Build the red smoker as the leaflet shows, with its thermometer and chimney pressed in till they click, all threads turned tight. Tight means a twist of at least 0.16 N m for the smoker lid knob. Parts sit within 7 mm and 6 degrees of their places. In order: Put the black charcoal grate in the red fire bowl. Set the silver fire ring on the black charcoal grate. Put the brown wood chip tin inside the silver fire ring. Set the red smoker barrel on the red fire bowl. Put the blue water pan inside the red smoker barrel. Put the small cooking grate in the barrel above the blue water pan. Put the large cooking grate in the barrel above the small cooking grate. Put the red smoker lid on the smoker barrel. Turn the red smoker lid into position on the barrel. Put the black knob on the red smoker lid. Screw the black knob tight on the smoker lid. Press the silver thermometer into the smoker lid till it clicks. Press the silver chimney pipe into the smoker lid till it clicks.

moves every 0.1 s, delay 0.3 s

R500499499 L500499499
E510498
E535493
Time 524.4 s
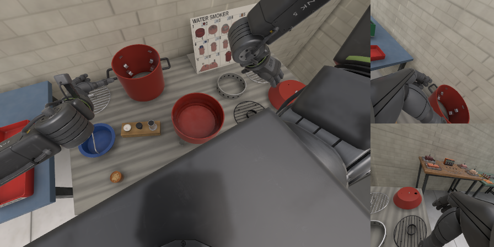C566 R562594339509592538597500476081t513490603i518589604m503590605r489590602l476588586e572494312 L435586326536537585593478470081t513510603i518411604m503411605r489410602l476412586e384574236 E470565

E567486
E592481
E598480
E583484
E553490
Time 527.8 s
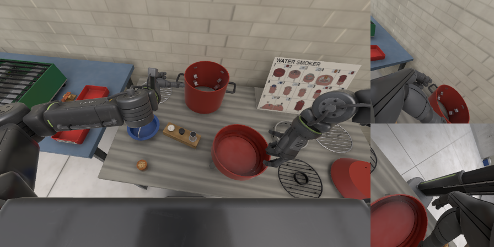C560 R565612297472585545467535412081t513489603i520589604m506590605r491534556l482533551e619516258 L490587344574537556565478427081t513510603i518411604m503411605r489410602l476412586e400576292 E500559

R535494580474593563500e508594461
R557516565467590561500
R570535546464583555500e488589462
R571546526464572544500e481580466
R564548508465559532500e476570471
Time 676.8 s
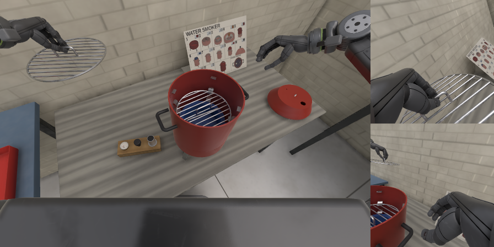C560 R565579356445582483444479581026t512520604i518558605m503559605r489559603l477561592e620561274 L412566354525592529496531405000t513467604i516457606m503458603r490462602l476461592e373554252 E500559

B497462520
B496455524
B496449527
B496444530
Lt502485494r500500499l500501500 B495439532
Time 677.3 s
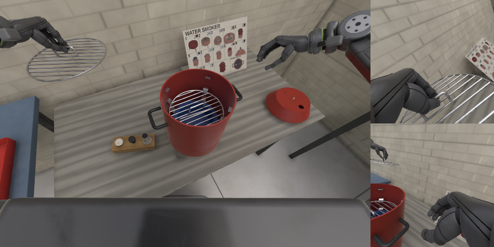C560 R565579356445582483444479581026t512520604i518558605m503559605r489559603l477561592e622561275 L412565354525592529496531405000t513467604i516457606m503458603r490462602l476461592e375554250 E500559

B495435534
L502498499 B495433535
B495431536
Lr500499500 B495430537
B496430537
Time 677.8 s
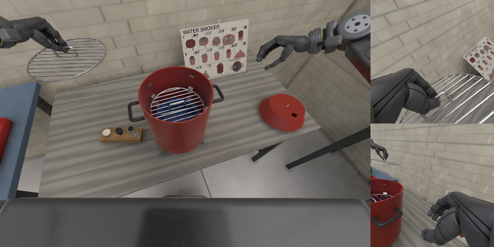C560 R565579356445582483444479581026t512520604i518558605m503559605r489559603l477561592e623561275 L412565354525592529496531405000t513467604i516457606m503458603r489462602l476460592e376554250 E500559

B496431536
B495433535
Lt501485494r501502499l499501500 B495436534
B496440532
B496445529
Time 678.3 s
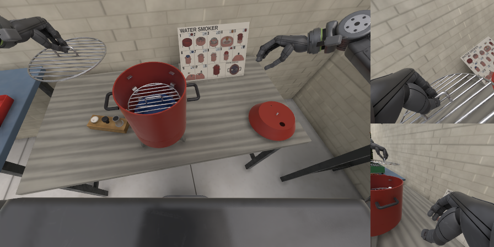C560 R565579356445582483444479581026t512520604i518558605m503559605r489559603l477561592e622561275 L411565354525592529496531405000t513467604i516457606m503458603r489460602l476460592e375555250 E500559

Lr500501500l501502499 B496450526
B496456523
B497463520
B497470516
B498477512
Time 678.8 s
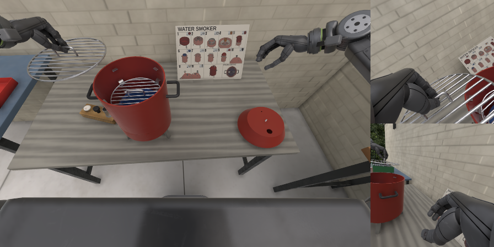C560 R565580356445582483444479581026t512520604i518558605m503559605r489559603l477561592e620561275 L411565354525592529496531405000t512467604i516457606m503458603r490461602l476460592e373554251 E500559

B499485508
hold
hold
hold
hold
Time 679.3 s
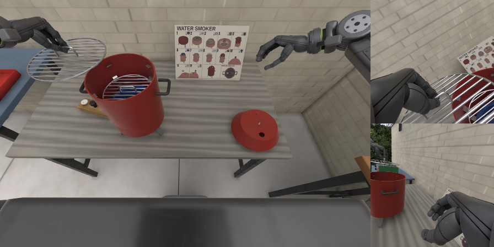C560 R565580356445582483444479581026t512520604i518558605m503559605r489559603l477561592e618561274 L411565354525592529496531405000t512467604i516457606m503458603r490461602l476460592e371554252 E500559

hold
hold
hold
hold
hold
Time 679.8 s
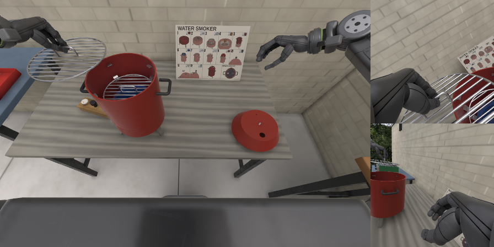C560 R565579356445582483444479581026t512520604i518558605m503559605r489559603l477561592e620561274 L412565354525592529496531405000t512467604i516457606m503458603r490461602l476460592e372554252 E500559

L508500498
L518502498501501501500
L531505498
L542508499502502501500
L549510499502503501500
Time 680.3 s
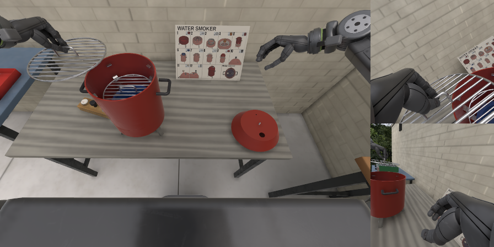C560 R565579356445582483444479581026t512520604i518558605m503559605r489559603l477561592e619561274 L413566354525592529496531405000t512467604i516457606m503458603r490461602l476460592e372555253 E500559

L552510499502503501500
L552510498502503501500
L550509498502503501500
L542507498502502500500
L531505498502502500500
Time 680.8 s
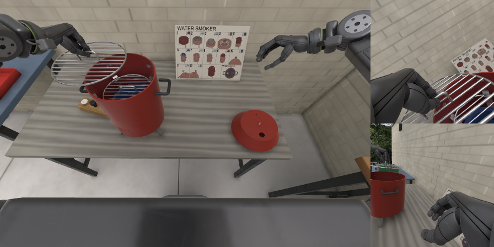C560 R565579356445582483444479581026t512520604i518558605m503559605r489559603l477561592e619561274 L428569354524592531493533406000t512467604i516457606m503458603r490461602l476460592e375562260 E500559

L518502498
hold
L502499498500500500500
hold
hold
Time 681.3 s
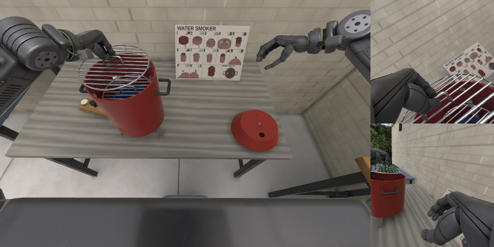C560 R565579356445582483444479581026t512520604i518558605m503559605r489559603l477561592e619561274 L444573354524591532490535407000t512467604i516457606m503458603r490461602l476460592e380569269 E500559

Lt503485494r500501499l500501500
L500503498501500500500
L500512498502499501500
L500519498
L500523498
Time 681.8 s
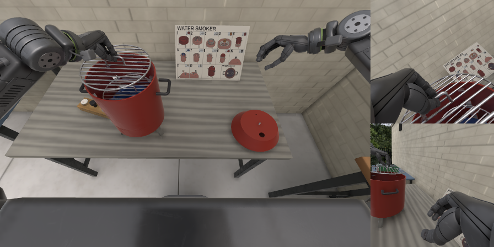C560 R565579356445582483444479581026t512520604i518558605m503559605r489559603l477561592e619561274 L445573354525591532490535407000t513467604i516457606m503458603r490461602l475460592e380570269 E500559

L500521499
L500517498
L500514498501500500500
L500513498
L500513499t501486495l500501499
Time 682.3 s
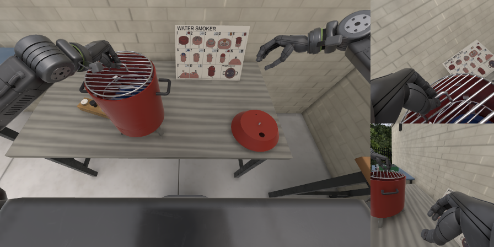C560 R565579356445582483444479581026t512520604i518558605m503559605r489559603l477561592e619561274 L445581354524591534490537407000t513467604i516457606m503458603r490461601l475460592e380572267 E500559

L500513499
L500510499
hold
L499501498
hold
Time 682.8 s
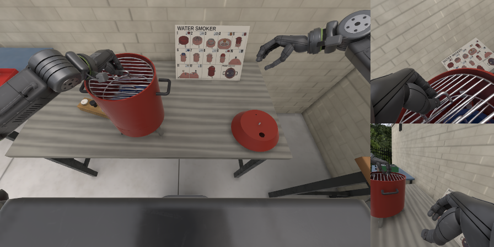C560 R565579356445582483444479581026t512520604i518558605m503559605r489559603l477561592e619561274 L445587354524591535490538408000t512467604i516457606m503458603r490461601l476460592e380574265 E500559

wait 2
L500500499t501492497i500505498r500499500
Lt500501500i500499500r500500501l500499500
Lm500499500r500499500
Lt500501500i500498500m500498500r500498500l500498500
Lt500501499i500497500m500497500r500497499l500497500
Lt500502499i499496500m500496500r500497500l499497500
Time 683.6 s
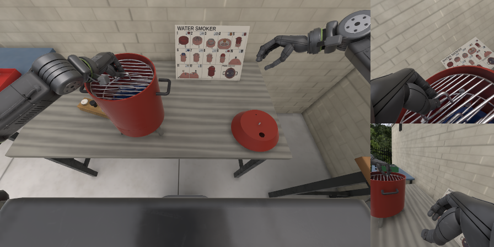C560 R565579356445582483444479581026t512520604i518558605m503559605r489559603l477561592e619561274 L445588354524591535490538408000t512469605i516457606m503458603r490461602l475459591e380575265 E500559

Lt500506500i500487500m500493501r500489500l500491500
Li501486499m500493502r500491500l500490500
Lt501502500i502489499r500492501l502492500
Li501498500m500497501l501495500
Ll501497500
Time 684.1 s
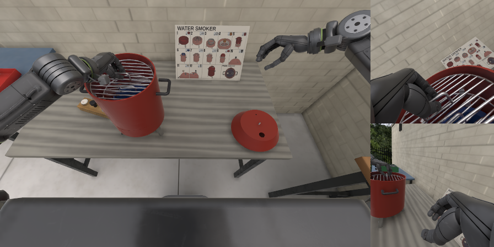C560 R565579356445582483444479581026t512520604i518558605m503559605r489559603l477561592e619561274 L445589354524591534490537408009t512474604i516451606m503452604r489453601l475452591e380575265 E500559

Li500503500r500499500
hold
hold
R508499499501503499500t501495500i500505500m500505500r500505500l500505500 L500491499t500506501i500494500m500494500r500494500l500494500
R517500500502506498500t501489500i500511500m500511500r500510500l500510500 L500481499
R530502501504512496500t500484500i500515500m500515500r500514500l500515499 L500465499
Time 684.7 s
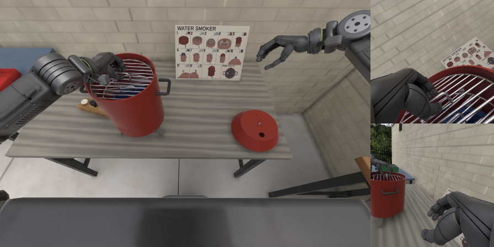C560 R565579356445582483444479581026t512520604i518558605m503559605r489559603l477561592e619561274 L445589354524591534490537408014t513474604i517447605m503447605r489447602l476445591e380575265 E500559

R539505502505516494500t500482500i500517500m500517500r500516500l500515497 L500453498t500502500
R544511501506519492500t500482499i500514500m500517499r500518499l500514495 L499443499e502481518
R545519499506521492500t500485498i500512499m500515499r500516499 L497438501
R540531496507522492500i500510499l500507496 L491440511501501498500
R534542493507522492500m500505500l500504498 L482447521501502497500
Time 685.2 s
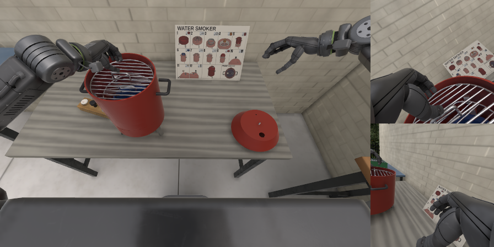C560 R575581357448585494455478587063t513502605i518577606m503577606r489577603l476579590e622560269 L445577354523591535491538408026t513480605i517441605m503442605r489441602l476439591e380572268 E500559

R524554490506520492500t500498500 L471460532502504495500
R515562488505518493500 L461474536503505494500
R507566486505516493500 L452490522504507492500
R502567484505514494500 L446503503505507491500
R498561480505512495500 L450509485505506491500
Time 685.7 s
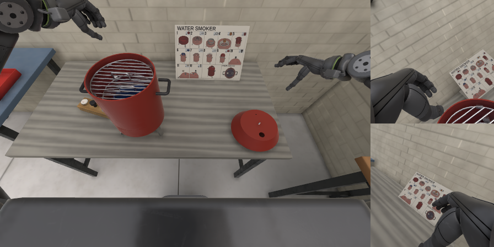C560 R590597356460590517481474595081t512489603i518588605m503590605r489590602l476587586e627557255 L439555362528590534489538408026t513480605i517441605m503442605r489441602l476439591e382565276 E500559

R496554477504509496500 L458510474504505493500
R496549473503507497500e498524486 L469510472503504495500
R497548467502505498500e497530478 L478508476502503497500
R499547460502504499500 L485506482501502498500
R501543453501503499500
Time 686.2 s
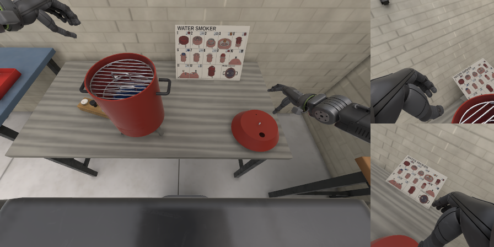C560 R592624349471591529497469595081t512489603i518588605m503590605r489590602l476587586e628560250 L420556361541584536485545412026t513480605i517441605m503442605r489441602l476439591e376563264 E500559

R503537451 L496501494
R503528458
R503520469
R502511482
hold
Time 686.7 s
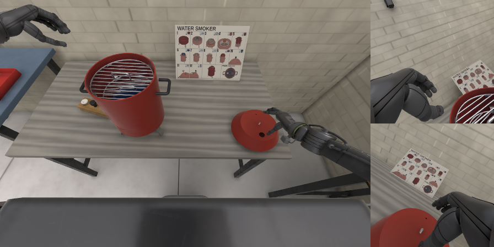C560 R591641333474591532501467594081t512489603i518588605m503590605r489590602l476587586e626572238 L415558356544582536485547413026t513480605i517441605m503442605r489441602l476439591e372557252 E500559

hold
hold
hold
Rt501501500i500502499
Rt520513502i500505498m500504500r500501500
Rt544538495i502519490m500514497r499508497l499502498
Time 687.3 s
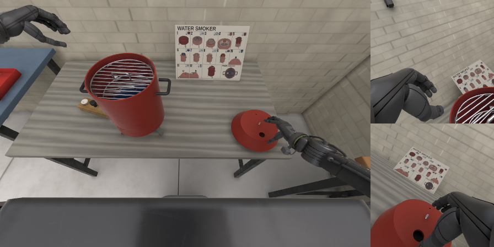C560 R592645327474591532501467594081t512489603i518588605m503590605r489590602l476587586e624576230 L415558356544582536485547413026t513480605i517441605m503442605r489441602l476439591e372557252 E500559

R500499499t548561479i504526484m500529489r498517493l496505497
Rt524574464i504527479m500527487r497520489l493511491
Rt492563464m500519488r497521485l491514487
Rt480538478i501509490m500509492r498513489l494511489
Rt488513493i500502498m500507494r499504496l497504496
Rt496499502i497490509m500493505r500496503l499502498
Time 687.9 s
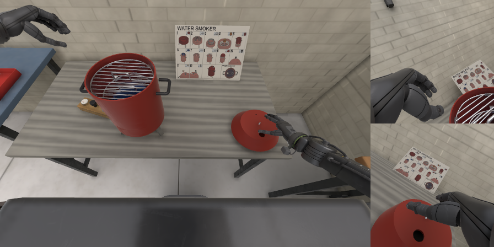C560 R592645327474591532501467595053t567549585i521610592m503617596r487607595l473592583e624576230 L415558356544582536485547413026t513480605i517441605m503442605r489441602l476439591e372557252 E500559

Rt496486509i492463521m500458518r501473515l501490508
Rt488475510i493438520m501421501r504434507l506458513
Rt479466503i497439509m502425467r506424473l512436492
Rt475467495i500462500r505448458l512447468
Rm501488476r502483465l512477464
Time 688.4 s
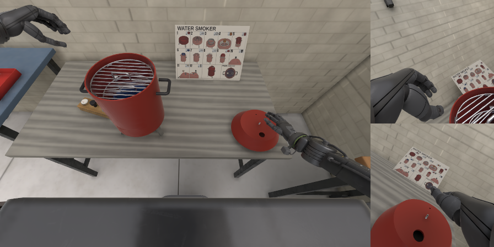C560 R592645327474591532501467595015t548580569i518604597m503612599r486609592l467599577e624576230 L415558356544582536485547413026t513480605i517441605m503442605r489441602l476439591e372557252 E500559

Ri500495499
Rt495495498i500497499m500499495r500500494
R500502499t498498499i500497499m500500496l500500498
R500509499t498498499i500497499r500500499
R500517499500501500500t499499499
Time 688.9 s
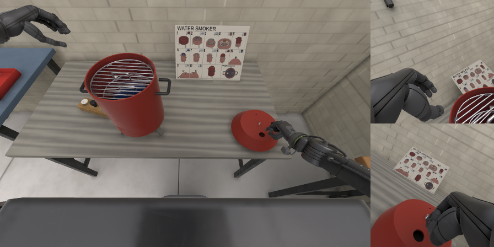C560 R592645327474591532501467595000t521540569i514545606m505537567r491534558l481533552e624576230 L415558356544582536485547413026t513480605i517441605m503442605r489441602l476439591e372557252 E500559

R500523499
R500525499
R500522499
R500518499
R500515499
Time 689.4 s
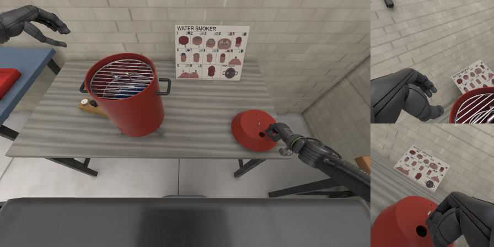C560 R592650327475591532501467595000t518537568i514541605m505537563r491534556l481533550e623580230 L415558356544582536485547413026t513480605i517441605m503442605r489441602l476439591e372557252 E500559

R499512499
R499507499
R500503499
hold
hold
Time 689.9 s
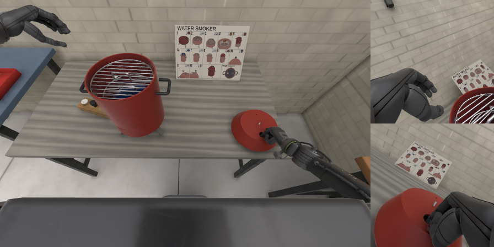C560 R592658327475591532501467595000t518537568i514540605m505537563r491534556l481533550e619587230 L415558356544582536485547413026t513480605i517441605m503442605r489441602l476439591e372557252 E500559

R489500499
R478500498500499500500
R467500498
R460499498
R452500499
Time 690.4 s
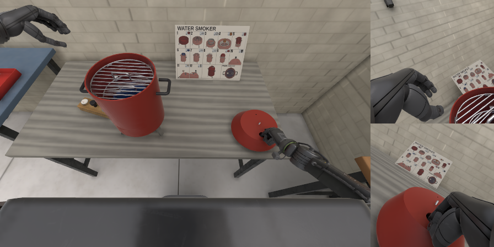C560 R589659327475591532501468595000t518537568i514541605m505537563r491534556l481533550e618588230 L415558356544582536485547413026t513480605i517441605m503442605r489441602l476439591e372557252 E500559

R447500499
R444499501i500498499
R444499501e479526507 L500500499
R445499503i500498499e478526509
R448499503e476526510
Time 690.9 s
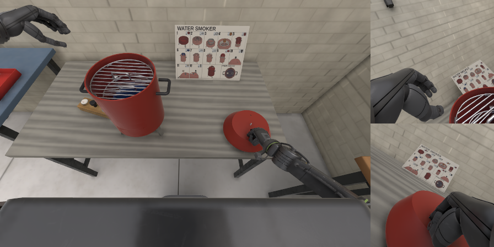C560 R570659327475592531501468595000t518537567i514541605m505537563r491534556l481533550e613596231 L415558356544582536484547413026t513480605i517441605m503442605r489441602l476439591e372557252 E500559

R453499503e476524509
R460500502i500501501e478521508
R469500501
R478499501i500499500
R490500500i500499500
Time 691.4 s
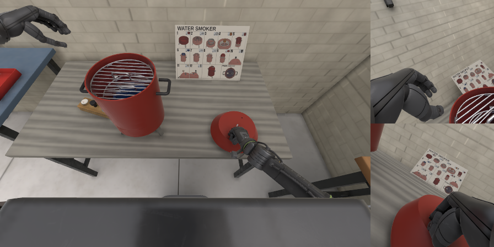C560 R551659328475591531501468595000t518537567i515539604m505537563r491534556l481533550e605605233 L415559356544582536485547413026t513480605i517441605m503442605r489441602l476439591e372557252 E500559

R500500499
R504500499
hold
Ri500501500
hold
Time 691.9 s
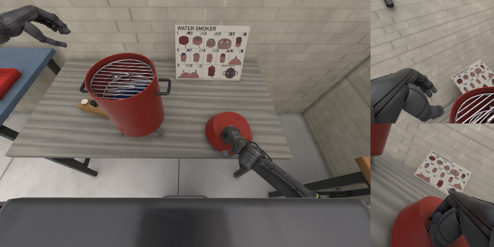C560 R545659329474591531501468595000t518537567i515540604m505537563r491534556l481533550e601609235 L415559356544582536485547413026t513480605i517441605m503442605r489441602l476439591e372557252 E500559

hold
Rt499500500
hold
R501500499
R502500499
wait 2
Rt500501500
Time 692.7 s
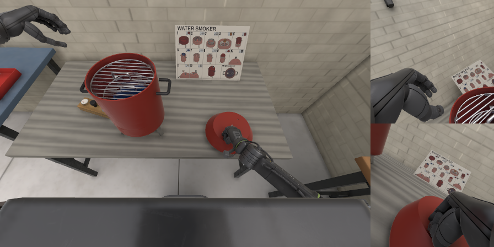C560 R545659329474591531501468595000t517537567i515539604m505537563r491534556l481533550e601609235 L415559356544582536485547413026t513480605i517441605m503442605r489441602l476439591e372557252 E500559

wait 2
R500492499 L510499498499500499500t500505500i500496500m500495500r500495500l501495500
R500483499 L522499496498499498500t500510500i500490500m500489500r500489500l501490500
R502471500500500501500 L539499493495499496500t500515500i500485500m500485500r500486500l500486500
R509465502498500503500 L553499491493499495500t500517500i500483500m500483500r500484500l500487499
R528471506495499509500t501500500 L563499490492499494500t500518500i500483500m500483500r500485500l500488496
R547482511491497514500 L568499490491499494500t500516498i500486498m500485499r500486500l500488494
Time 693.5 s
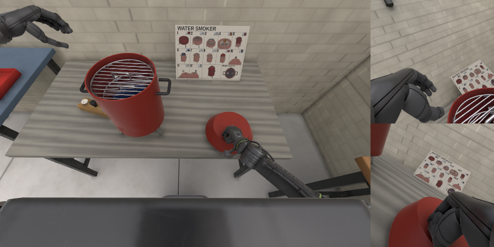C560 R546656328475591531501468595000t517537567i515539604m505537563r491534556l481533550e604607235 L419559355545582535486545412040t513487605i517434606m503434605r489434602l477432592e373558253 E500559

R560492514488496519500 L571498490491499494500i500492498
R563497515487497520500i500501501 L569498490491499494500m500495500r500494499l499494497
R554497513490499516500t499500500 L555498491493499495500l499496498
R540497509494500511500 L538499493495499496500
R526498505496500508500 L525499494496499497500r500499500
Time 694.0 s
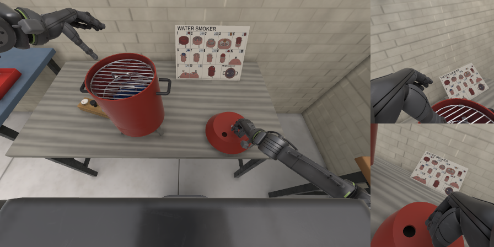C560 R557648331462590522501476597000t518537567i515538604m505537563r491534556l481533550e616592241 L443559352551582526490536407081t513509604i517414605m503412605r489413603l477416588e377565265 E500559

R519500504496500506500 L519499495
R518501504496500506500 L518499496498500498500
R520501504497500505500 L518500496498500498500
R522500503497500505500 L519500496497500498500
R529505504495499507500 L529500494496500497500e515501520
